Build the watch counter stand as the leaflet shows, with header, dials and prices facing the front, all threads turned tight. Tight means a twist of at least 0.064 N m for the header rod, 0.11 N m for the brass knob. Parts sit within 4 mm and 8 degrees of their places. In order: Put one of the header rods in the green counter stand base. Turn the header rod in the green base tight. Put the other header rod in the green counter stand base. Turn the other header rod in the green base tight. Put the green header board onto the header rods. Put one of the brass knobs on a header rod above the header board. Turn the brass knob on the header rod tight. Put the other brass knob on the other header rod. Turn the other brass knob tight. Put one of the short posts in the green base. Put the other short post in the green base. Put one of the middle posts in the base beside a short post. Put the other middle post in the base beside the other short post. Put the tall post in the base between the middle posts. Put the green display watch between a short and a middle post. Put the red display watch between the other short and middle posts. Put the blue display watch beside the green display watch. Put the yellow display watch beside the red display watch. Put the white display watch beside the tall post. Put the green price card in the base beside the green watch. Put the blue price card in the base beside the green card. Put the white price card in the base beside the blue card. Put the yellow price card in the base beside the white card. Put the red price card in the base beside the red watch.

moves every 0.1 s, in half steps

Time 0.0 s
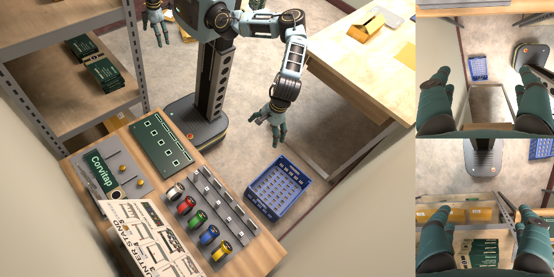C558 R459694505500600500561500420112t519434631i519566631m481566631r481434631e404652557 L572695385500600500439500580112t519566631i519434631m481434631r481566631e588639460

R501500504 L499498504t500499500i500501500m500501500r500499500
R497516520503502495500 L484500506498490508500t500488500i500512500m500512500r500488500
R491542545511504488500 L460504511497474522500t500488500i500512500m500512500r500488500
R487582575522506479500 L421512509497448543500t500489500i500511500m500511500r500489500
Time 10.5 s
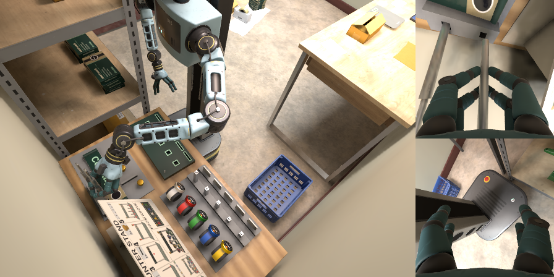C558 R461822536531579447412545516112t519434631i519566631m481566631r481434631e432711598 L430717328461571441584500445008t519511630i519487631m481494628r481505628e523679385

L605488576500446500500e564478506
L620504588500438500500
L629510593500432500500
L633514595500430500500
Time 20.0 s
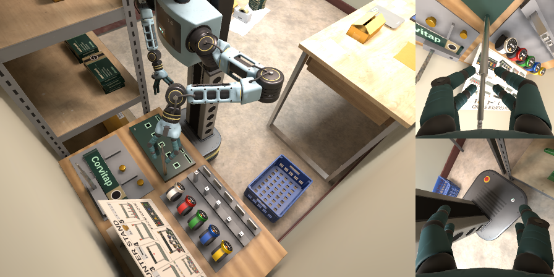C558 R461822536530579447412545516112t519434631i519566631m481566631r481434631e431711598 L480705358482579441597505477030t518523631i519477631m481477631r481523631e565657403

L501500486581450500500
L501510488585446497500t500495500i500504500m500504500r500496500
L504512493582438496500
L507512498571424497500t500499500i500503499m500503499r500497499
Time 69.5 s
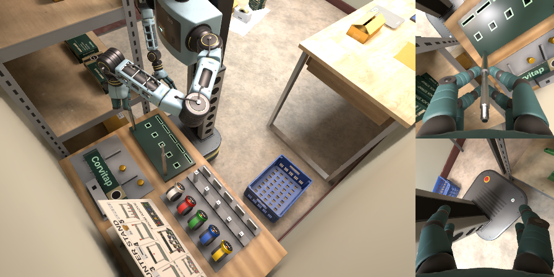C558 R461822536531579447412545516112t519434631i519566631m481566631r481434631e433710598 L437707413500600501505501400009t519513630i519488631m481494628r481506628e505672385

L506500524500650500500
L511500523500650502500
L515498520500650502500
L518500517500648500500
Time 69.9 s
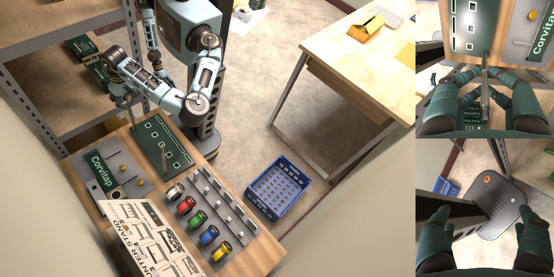C558 R461822536531579447412545516112t519434631i519566631m481566631r481434631e433710598 L438707417500600500423500436009t519513630i519487631m481494628r481506628e505672385

L521500514500648500500
L522500510500638500500
L521498505500622500500
L516498504500592500500
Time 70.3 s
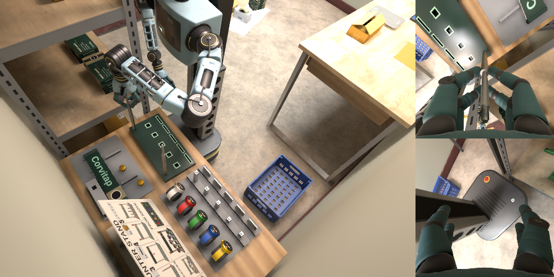C558 R461822536531579447412545516112t519434631i519566631m481566631r481434631e433710598 L442707418500600500400500505009t519512630i519487631m481494628r481506628e507673384

hold
L506500501500526500500
hold
hold
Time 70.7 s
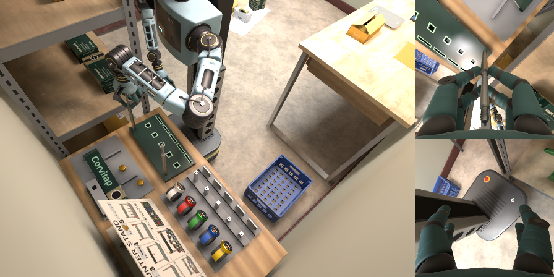C558 R461822536531579447412545516112t519434631i519566631m481566631r481434631e433710598 L442707418500600500402500522009t519512630i519487631m481494628r481506628e508673384

hold
L497498503500472500500t500494498i500511496m500505498r500495498e494492500
L491498502500440500500t500498499i500504498m500502499r500498499
L485498500500400500500t500501500i500499500m500499500r500501500
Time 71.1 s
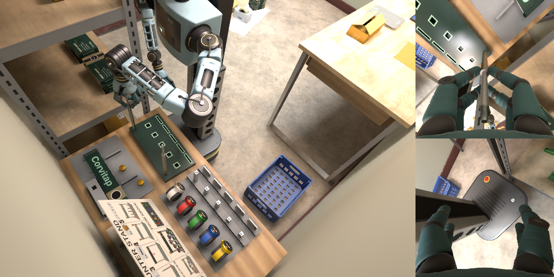C558 R461822536531579447412545516112t519434631i519566631m481566631r481434631e433710598 L442707418500600500401500510010t519513630i519487631m481494628r481507628e507672384

L482498498500374500500t500503500i500497500m500497500r500503500
L481498493500358500500t500504500i500496500m500496500r500504500
L482498489500350500500
L485500484500348500500m500495501r500504501e491496502
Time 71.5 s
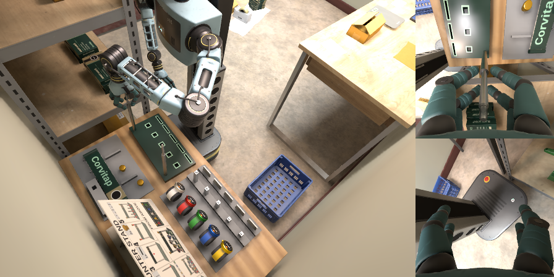C558 R461822536531579447412545516112t519434631i519566631m481566631r481434631e433710598 L438707416500600500425500433018t519517630i519482631m481490628r481511628e505673385

L488500481500346500500m500494502r500505502e496496501
L493500478500346500500t500501501m500494502r500506502e500494500
L498500477500346500500m500495502r500505502e504498499
L502498478500346500500m500496501r500504501e509498498
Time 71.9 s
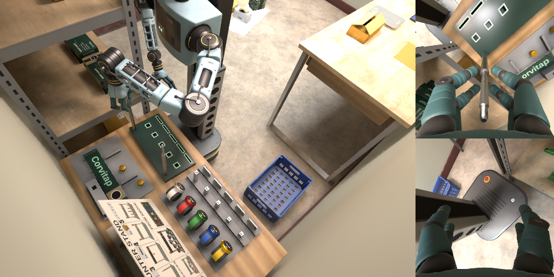C558 R461822536531579447412545516112t519434631i519566631m481566631r481434631e433710598 L437707413500600500490500400020t519518631i519482631m481484630r481516630e505672385

L508498477500346500500t500501500e511498499
L511498480500346500500e515498498
L517500482500346500500e521500497
L520500486500346500500e521498497
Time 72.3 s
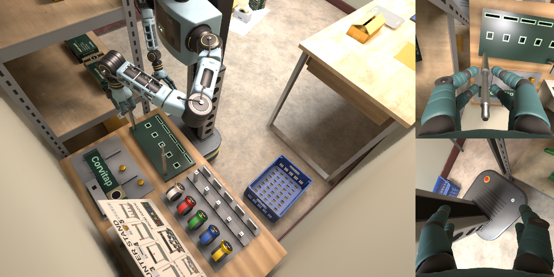C558 R461822536531579447412545516112t519434631i519566631m481566631r481434631e433710598 L438707410500600500576500434021t519519631i519482631m481482631r481518631e507672384

L523500489500346500500
L526500494500348500500
L527498499500348500500
L526498504500348500500
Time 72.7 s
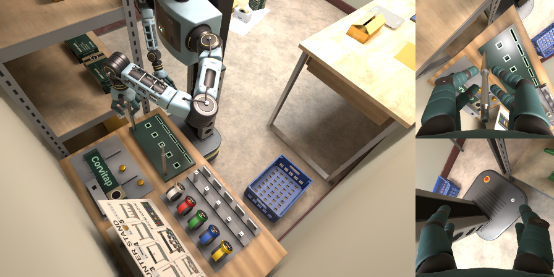C558 R461822536531579447412545516112t519434631i519566631m481566631r481434631e433710598 L441707408500600500600500502021t519519631i519482631m481482631r481518631e511672384

L525498508500346500500
L521500514500346500500e517496498
L518500517500346500500e511494499
L515498522500346500500
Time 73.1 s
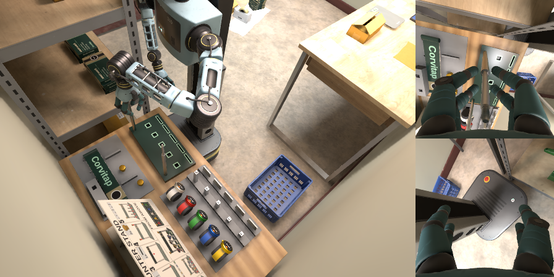C558 R461822536531579447412545516112t519434631i519566631m481566631r481434631e433710598 L445707410500600500556500583021t519519631i519482631m481482631r481518631e514672384

L511498523500346500500
L506498526502346500500
L502500525502348500500t500495500i500505500m500504500r500496500
L498500522502364500500
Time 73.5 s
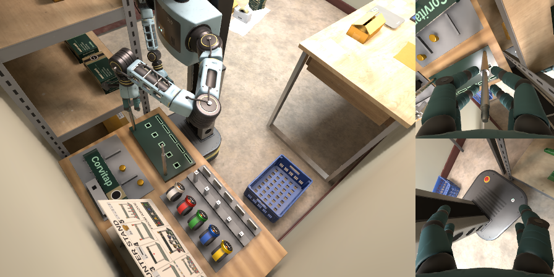C558 R461822536531579447412545516112t519434631i519566631m481566631r481434631e433710598 L446707414500600500476500597016t519516631i519484631m481483631r481516631e514672384

L496500517500392500500t500495500i500505500m500504500r500496500
L498498508500454500500t500499500i500502500m500501500r500499500
L502498499500518500500t500495498i500507497m500506498r500494498e504494499
L507498489500580500500t500492496i500514494m500512495r500488495
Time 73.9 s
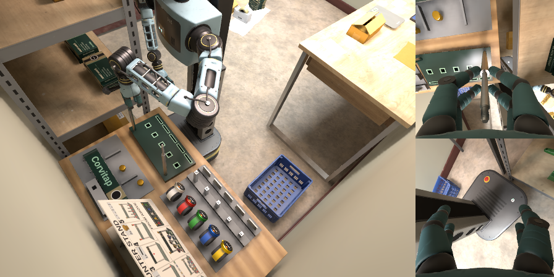C558 R461822536531579447412545516112t519434631i519566631m481566631r481434631e433710598 L445707415500600500450500587012t519514631i519486631m481486630r481513630e512672384

L508500484500618500500t500490496i500517493m500514494r500486494
L505498479500640500500
L502498478500648500500t499490496i500516493m500508497
L495498478500650500500r500493497
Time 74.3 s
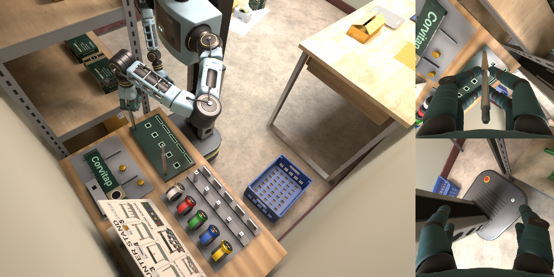C558 R461822536531579447412545516112t519434631i519566631m481566631r481434631e433710598 L446707412500600501527499596009t519513630i519488631m481494628r481506628e514672384

L491498479500650502500m500507497
L488498482500652502500e494498500
L485498484500652502500e492494500
L482498489500652502500
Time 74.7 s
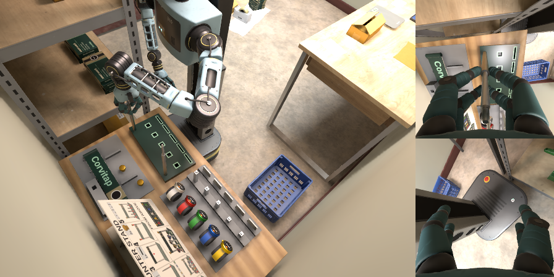C558 R461822536531579447412545516112t519434631i519566631m481566631r481434631e433710598 L443708409500600500589500545009t518513630i519488631m481494628r481506628e513672384

L479498493500652500500
L478498498500652500500
L479498503500652500500
L479498509500650502500
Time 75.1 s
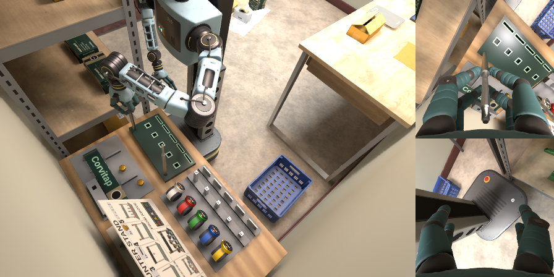C558 R461822536531579447412545516112t519434631i519566631m481566631r481434631e433710598 L440708409500600501597500474009t518513630i519488631m481494628r481506628e510672384

L482498512500650502500e479498503
L485498517500650502500e483496502
L489498520500652500500e483496502
L492498523500652500500e481498503
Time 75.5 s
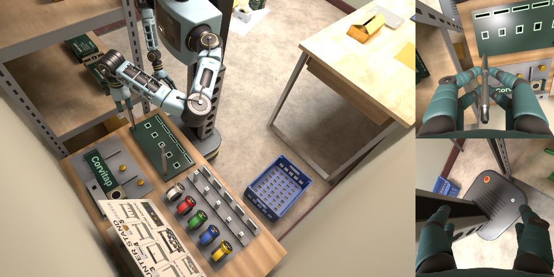C558 R461822536531579447412545516112t519434631i519566631m481566631r481434631e433710598 L437708411500600500546500411009t518513630i519488631m481494628r481506628e506672384

L496498524500652500500e485500502
L502498525500652500500e489500501
L506498524500652502500e496498501
L511498523500652500500
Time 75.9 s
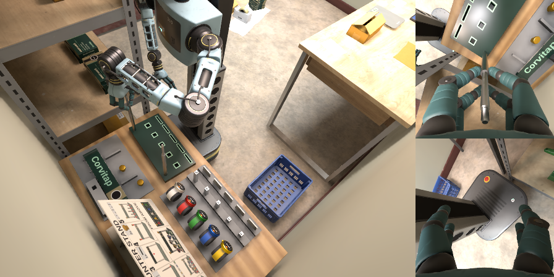C558 R461822536531579447412545516112t519434631i519566631m481566631r481434631e433710598 L437708415500600500455500411009t518513630i519488631m481494628r481506628e505672385

L515498520500652500500
L518500517500652500500
L521500514500648500500
L520498509500632500500
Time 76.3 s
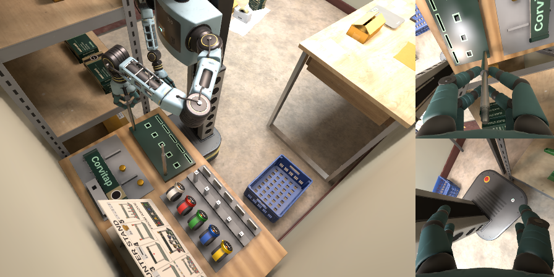C558 R461822536531579447412545516112t519434631i519566631m481566631r481434631e433710598 L440708417500600500407500463009t518512630i519487631m481494628r481506628e506672385

L519498507500610500500t500491497i499515493m500506497
L513498505500574500500
hold
hold
